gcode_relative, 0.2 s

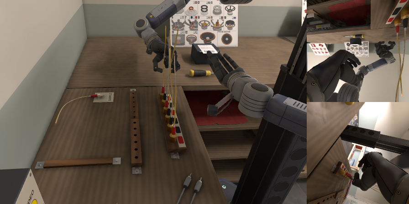R 288 -238 93, 23 83 -50, -97 26 0, 10, tips 18 29 106, 18 65 108, 6 43 74, -10 40 66, -21 39 59. L 168 -116 205, 34 -82 46, 48 57 66, 30, tips 15 -24 124, 21 -69 126, 4 -69 125, -13 -70 122, -28 -72 109. Base. Camera 466 542 493, -14 -82 -56, -99 15 3

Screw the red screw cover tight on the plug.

T1 G91 G1 X-3.5 Y-14.2 Z10.2 A0.0 B0.0 C0.0 S9.8
T2 G91 G1 X-3.8 Y4.5 Z0.5
